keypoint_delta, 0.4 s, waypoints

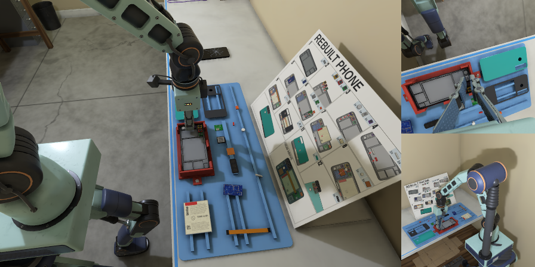R -51 529 476, -3 99 16, -11 -16 98, 12. Camera 578, -2 78 63, 100 3 0

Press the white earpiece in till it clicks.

R494498519506499466506508466
